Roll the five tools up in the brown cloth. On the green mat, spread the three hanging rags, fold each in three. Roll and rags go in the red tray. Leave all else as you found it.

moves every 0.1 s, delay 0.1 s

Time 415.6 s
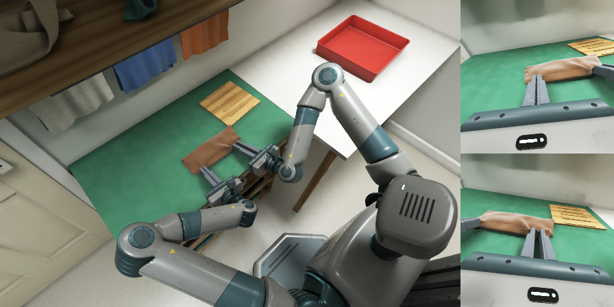C559 R508719401430531564568503573012e586652421 L476719372442531576579497561012e449659285

R501502500 L501502500
R501503500 L501502499
hold
L501501499
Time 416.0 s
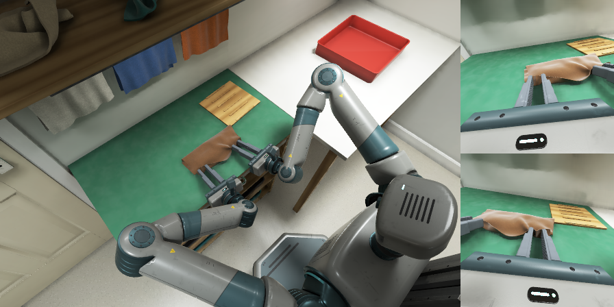C559 R508720401430531564568503573022e586653422 L476720372442531576579497561022e449660285

hold
hold
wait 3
R503497497499499500503 L502498498499501500503
R506495495 L503497496499501499500
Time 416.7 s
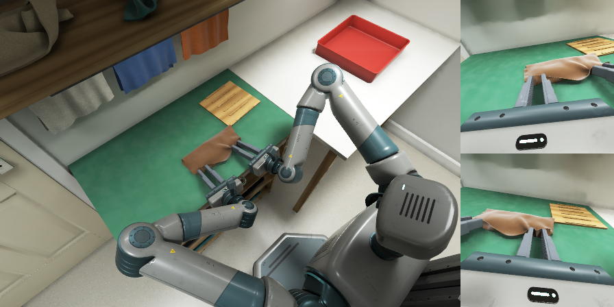C559 R508721401430531564568503573022e586653422 L476720372443531576579497561022e449660285

R506495495
hold
hold
hold
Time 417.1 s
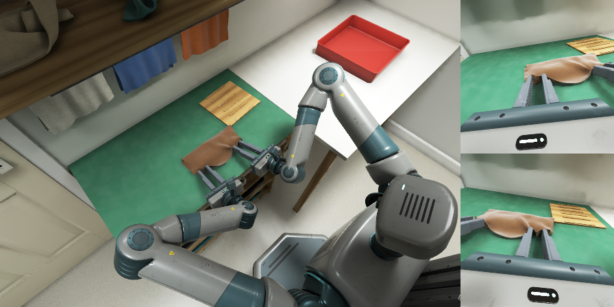C559 R510719400429532563567503574025e587653422 L477720371444532576580497560025e449659284

hold
hold
B496500500
B485500500
R502498498500500500500 B475500500
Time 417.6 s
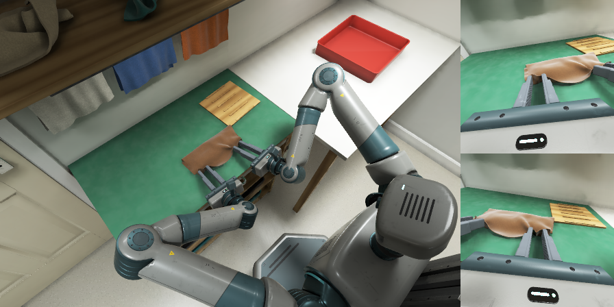C559 R510720399429532563568503574025e587653421 L477720371444532576580497560025e449659283

B474500500
B483500500
L499502502
hold
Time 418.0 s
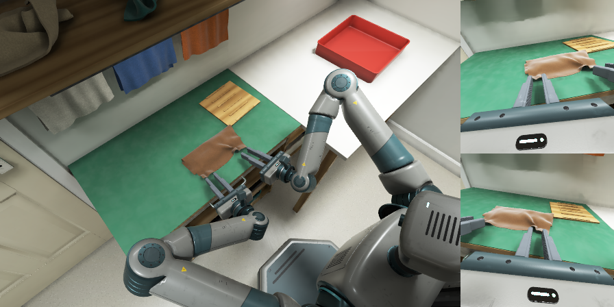C559 R518719391429531563567503574025e594653414 L484719363443531576580497560025e456659276

hold
hold
hold
hold
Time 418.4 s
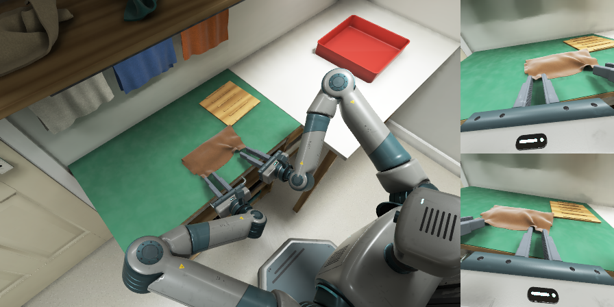C559 R517719392429532563568503574025e594653415 L483720364444532576580497560025e456659277

hold
R500497502499499497503 L499496501497501500504
R499493503498497494511 L497492502493503499511
R498487506497495489500 L495487503489505498500
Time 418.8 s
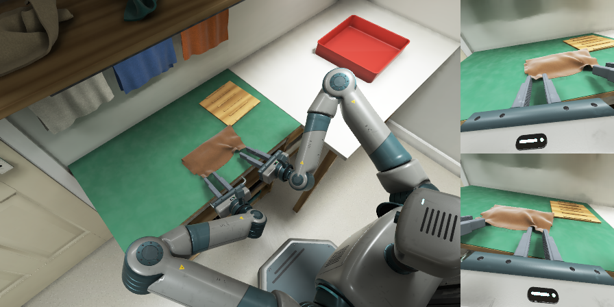C559 R516719393430533563567502574036e594652415 L483720364444533576580498560037e456659276

R497484508496493485507 L494484504485507497507
R495482509495492483500e540458500 L493482505483508496500e506454466
R495483509494491483507e539459497 L493482505482509495507e510453468
R494484509493491483500 L493483507482509495500
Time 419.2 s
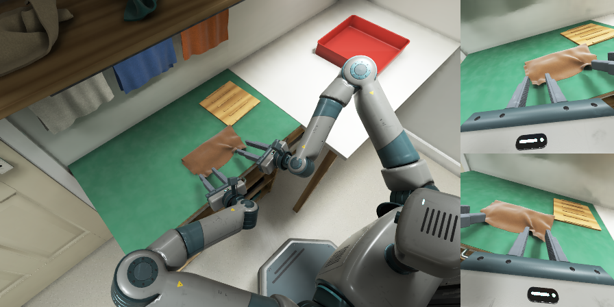C559 R515714396432548556561494579050e604641415 L480715366451548573585505553051e457647267

R493486508494491483505 L493485508482509496506
R491489507495489484500 L495488510484512497500
R490492505497486486506 L497491510487514499505e507483487
R490494504498483488500 L498494510488516500500e504490490
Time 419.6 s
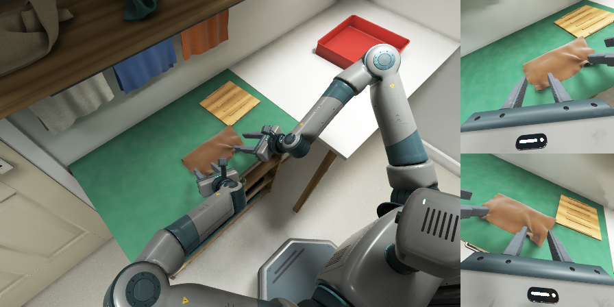C559 R512710398438564544549489586061e614629413 L478710369462564567591511540061e461633259

R490496503499482489506 L498496510489517500506e501497494
R489497503499483490500 L498497512489517500500e498502498
R489499503500483490505 L498498512490517500506e497506502
R488499503500483489500 L499499513489518501500e499504507
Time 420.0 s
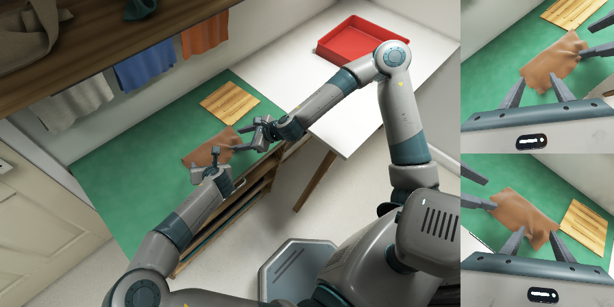C559 R508709400439573531529485594072e619625412 L477709372475573563597515520074e462630256

R488499504500483489506 L499500513489518501505e501501511
R487499504499483489500 L499499513489518501500e503500515
R488499504499482490506 L499499513490517501506e502502517
R488499504499482490500 L498499512490517501500e500506519
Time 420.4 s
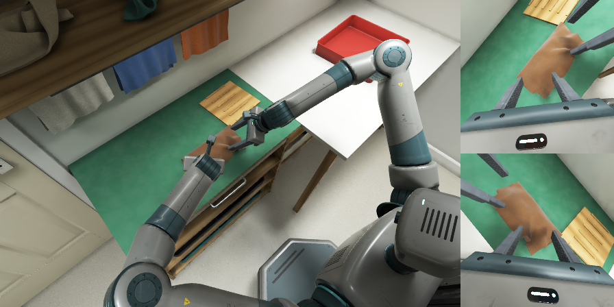C559 R504710401445581518507483598084e618623410 L476709377488581557598517497085e462631259

R488499503500482490505 L498499512490517501505e499510522
R489500503500483489500 L498500512489518501500e499512524
R489500503500483489506 L498500511489518501506e500513527
R489499503500482489500 L499500511489518501500e502513529
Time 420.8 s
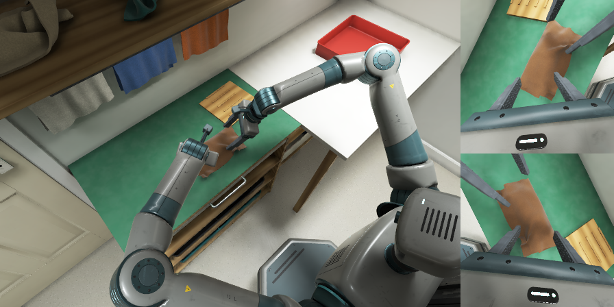C559 R499710403453588507484484597095e613628412 L475710381498588548595516475096e462633266

R489499504500482489506 L498499511489517501506
R490499504499482490500 L498499511489517500500
R490499504499483490505 L497499511490517500505
R490499504500483490500 L497499511490517501500
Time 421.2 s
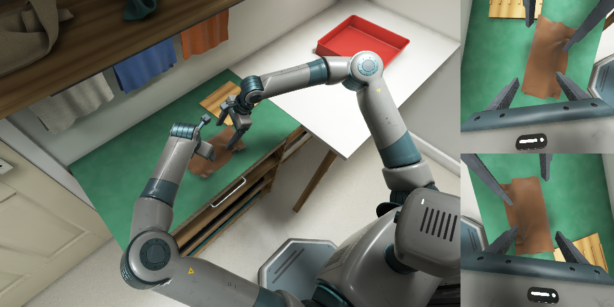C559 R495710404464593497462488592106e605635412 L474710385506594535588512454107e463637276

R490499504500483489506e462515488 L498499511490517501506
R490499504500483489500e459515484 L497498511489517501500
R490499505500483490503e458516482 L497498510489517501503
R492499504500486491500 L497499508491514501500
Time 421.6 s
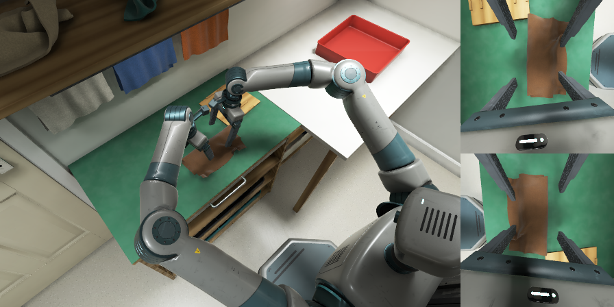C559 R491709406478597491443495582115e593640409 L473709389512597521576505435115e466641288

R494499503500489493500 L499499506493511501500
L500498503
hold
L501499500
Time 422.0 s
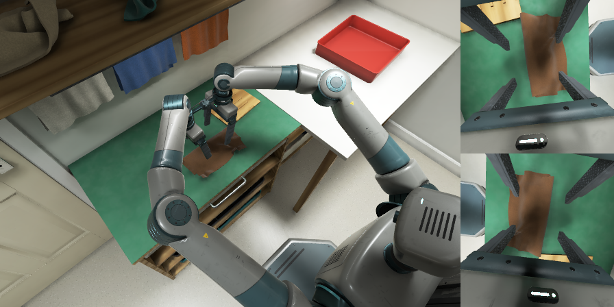C559 R489710407487598488433500574115e583644404 L472710391513598512568500426115e471644298

hold
hold
R502502498 L503502498
R504505495500500501497 L506506497501500500497
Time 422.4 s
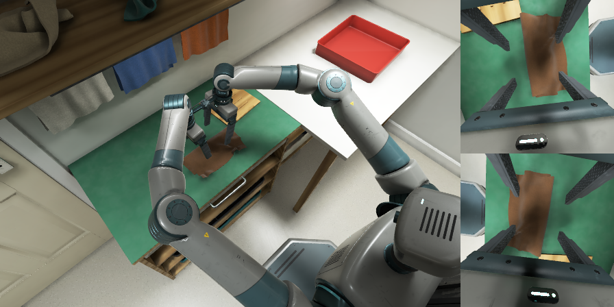C559 R489710407487598488433500574115e583644404 L472710392513598512567500426115e471644299

R507510492 L510511495
R508514490499499501500 L512515494501500499500e495504495
R507516491 L511516494
R506516494 L508515496
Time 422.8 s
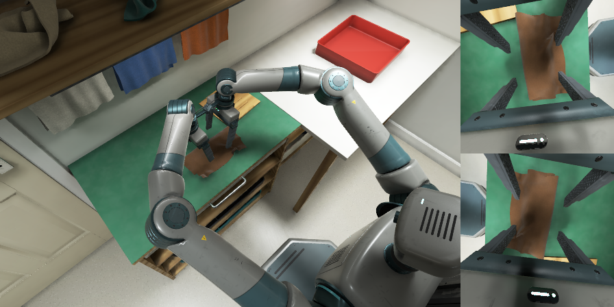C559 R491713405486598488433500574112e585644406 L475714390513598512567500426112e470644297

R503515496 L505515497
R502515498 L502515498
R502514499 L501514499
R502513499e499508502 L501514499
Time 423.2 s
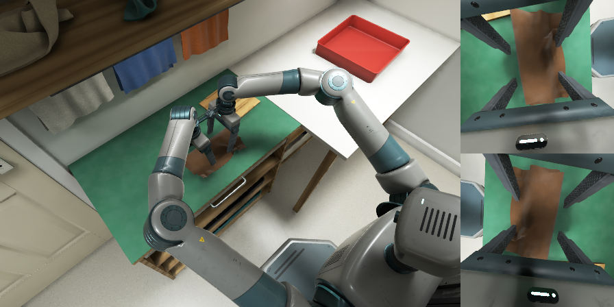C559 R492719404486598487432500574112e586647408 L476719389514598513568500426112e469646296

R501511499e499507501 L502511499
R501509499e497506500 L501508499
Re497506500 L501504499
hold
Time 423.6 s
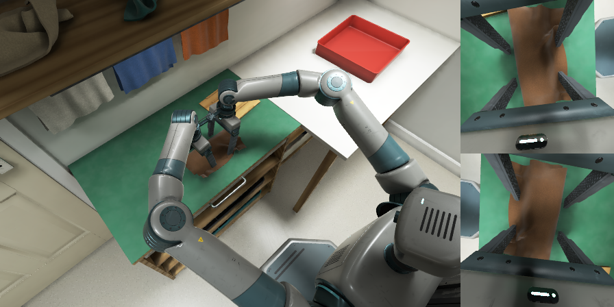C559 R492723403486598487432500574112e586648408 L476723389514598513567500426112e468648296

hold
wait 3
R501499500500500500496 L501499500501500500496
hold
R501499500500500500496 L501499500500500500496
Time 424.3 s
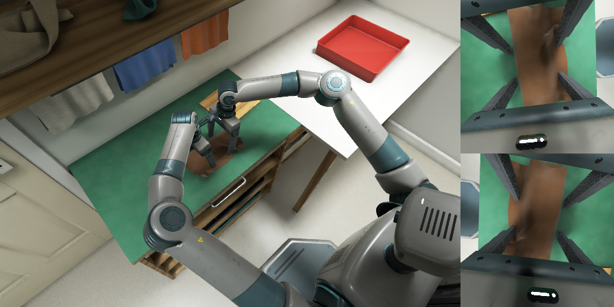C559 R492724403486598487432500574108e586649409 L476724389514598513567500426111e467648295

R501499499 L501499499500500500496
R501499499500500501496 L501499499500500500496
L501499499500500500496
hold
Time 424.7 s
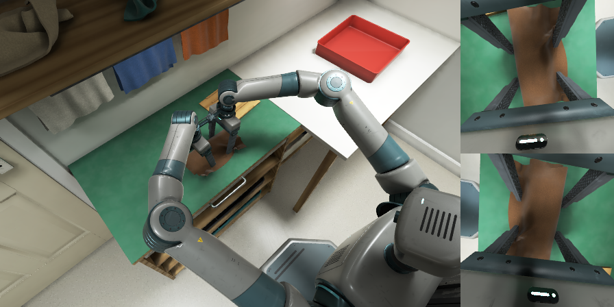C559 R492724403486598487432500574100e586649409 L476724389514598513567500426103e467648295

hold
R501499499500500500496 L500499500500500500496
hold
R501499499500500500496 L501499499500500500496
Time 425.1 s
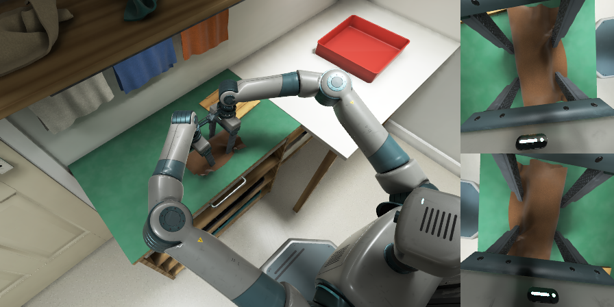C559 R492724403485598487432500574096e587649409 L476724389514598513567500426096e467649295

hold
R501499500500500500497 L501499499500500500497
hold
R501499500500500500496 L501499500500500500496
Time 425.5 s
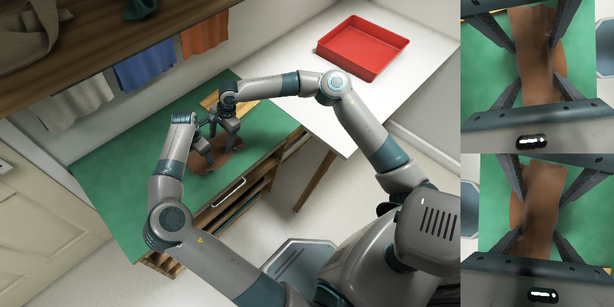C559 R492723403486598487432500574089e587649409 L476724389514598513567500426089e467649295

R501499499
R501499499500500500496 L501499499500500501496
hold
R501499499500500500497 L501499499500500500497
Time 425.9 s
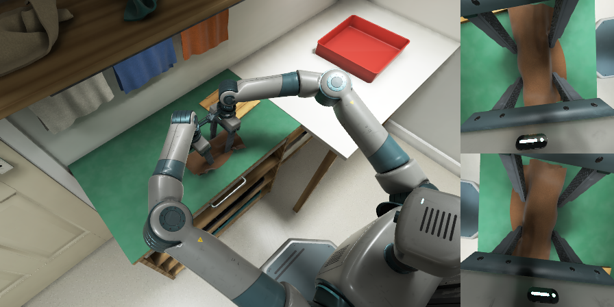C559 R492723404486598487432500574081e587649409 L476724389514598513567500426081e467649296

hold
R501500499500500500496 L500499500500500500496
hold
R501500500500500499496 L501499499500500500496
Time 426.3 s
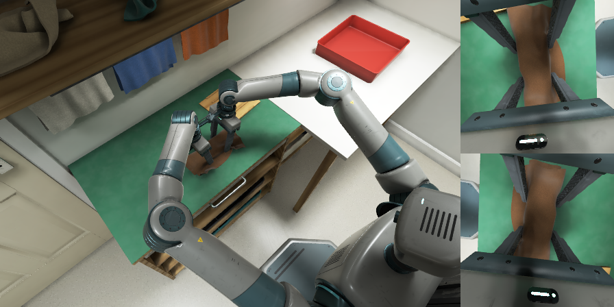C559 R492723403485598487432499574075e587649409 L476724389514598513567500426075e467649296

hold
R501499499500500500497
hold
L501499500
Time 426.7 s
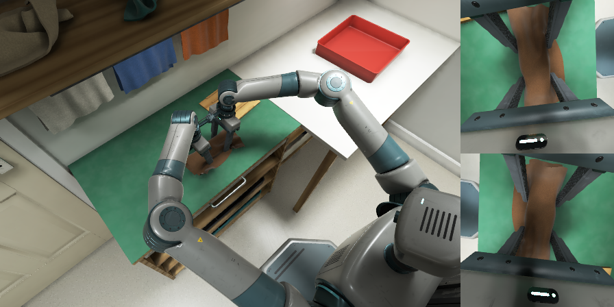C559 R492724403486598487432500574068e586649409 L476724389514598513567500426071e467649296

hold
hold
hold
hold
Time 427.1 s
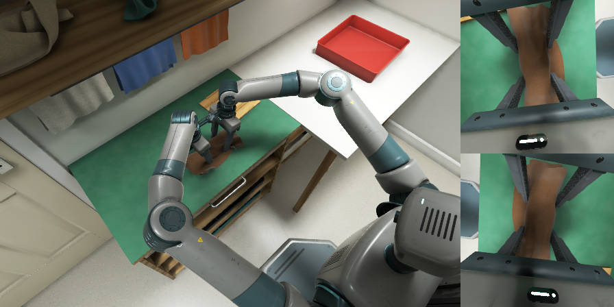C559 R492724403486598487432500574068e587649409 L476724389514598513567500426071e467649296

hold
hold
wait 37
R501499500500500500496 L501499499500500500496
hold
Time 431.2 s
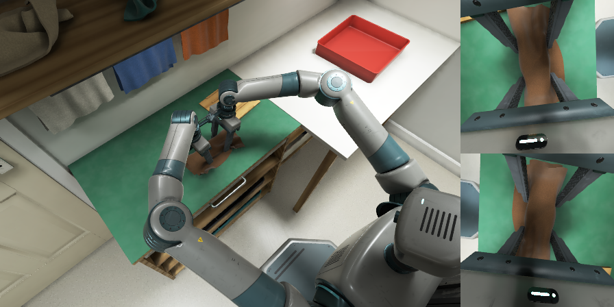C559 R492724403486598487432500574068e587649409 L476724389514598513567500426071e467649296

R501499500500500500496 L501499499501500500496
hold
L500499499500500501497
R501499499
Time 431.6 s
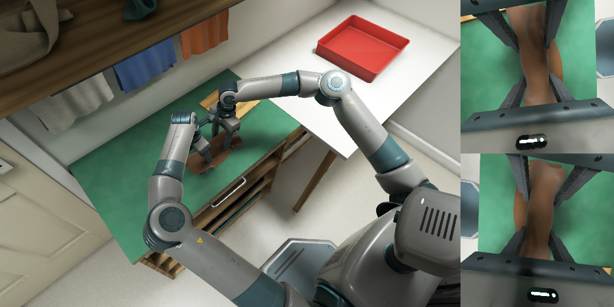C559 R492724404486598487432500574060e587649409 L476724389514598513567500426063e467649295

hold
L501499500500500500500
hold
hold
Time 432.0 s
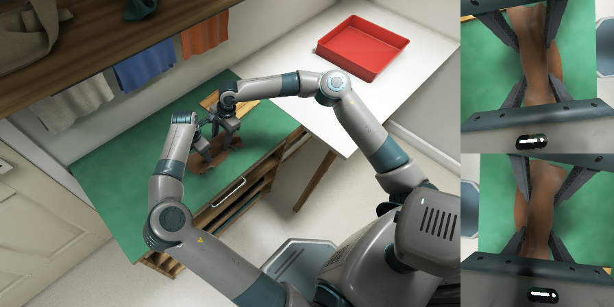C559 R492724403486598487432500574060e587649409 L476724389514598513567500426060e467649296

hold
hold
hold
hold
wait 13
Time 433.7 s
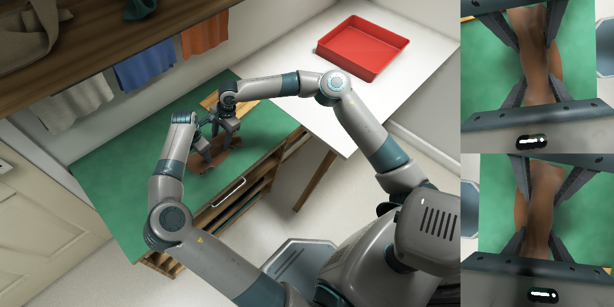C559 R492724403486598487432500574060e587649409 L476724389514598513567500426060e467649296

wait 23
R501499499500500500496 L501499499500500500496
hold
R501499499500500500496 L501499499500500500496
hold
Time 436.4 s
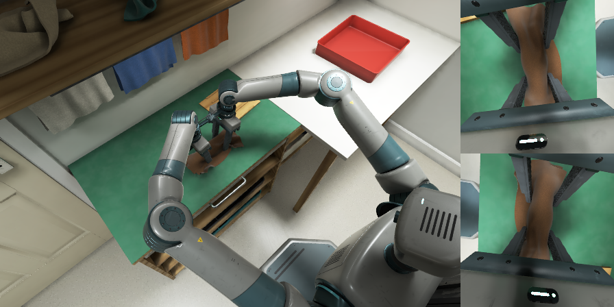C559 R492724403486598487432500574056e587649409 L476724389514598513567500426056e467649296

R501499500500500500497 L500499499500500500497
hold
R501499500500500500496 L501500500500500500496
L501500500
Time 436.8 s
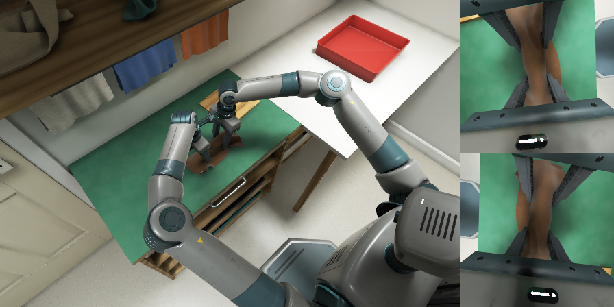C559 R492724403486598487432500574050e586649409 L476724389514598513567500426050e467649295

R501499499500500500496 L501500500500500500496
hold
R501499499500500500497 L501499499500500500497
hold
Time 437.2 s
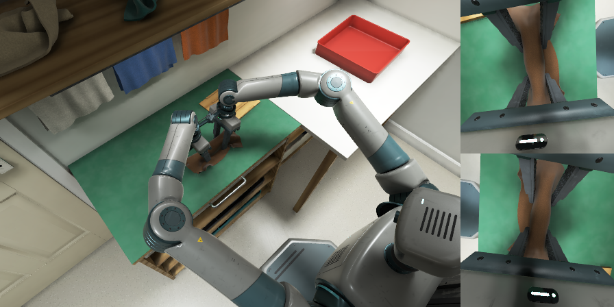C559 R492724403486598487432500574042e586649409 L476724389514598513567500426042e467649296

R501499500500500500496 L501499499500500501496
hold
R501499500500500500496 L501499499500500500496
hold
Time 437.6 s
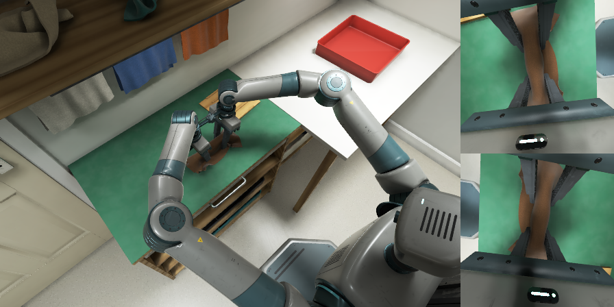C559 R492723403486598487432500574036e586649409 L476724389514598513567500426037e467649296

R501500499500500500496 L500500499500500500496
hold
hold
hold
